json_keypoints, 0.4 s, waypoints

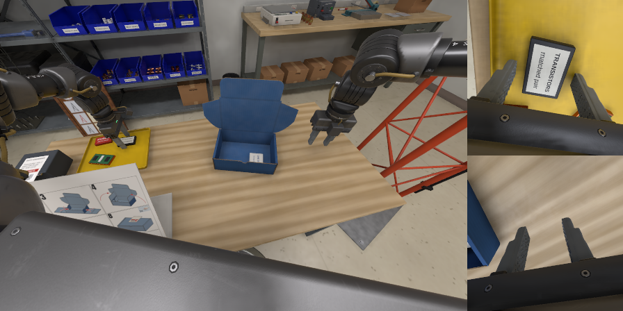R 548 -225 136, 3 0 -100, 7 -100 0, 44. L 516 595 21, -1 0 -100, -92 -39 1, 72. Base. Head 10 54. Camera 123 13 560, 59 10 -80, 17 -98 0
{"right": {"points": [545.4, -224.6, 255.7, 546.3, -193.1, 135.6, 550.6, -256.7, 135.8]}, "left": {"points": [516.9, 596.0, 141.3, 473.7, 577.5, 21.7, 558.3, 613.4, 20.9]}, "base": [0.0, 0.0, 0.000], "head": [0.175, 0.934]}

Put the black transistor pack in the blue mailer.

{"right": {"points": [545.2, -225.0, 255.6, 546.1, -193.4, 135.5, 550.3, -257.0, 135.7]}, "left": {"points": [516.2, 595.7, 137.0, 487.2, 583.2, 17.2, 544.2, 607.2, 16.8]}}
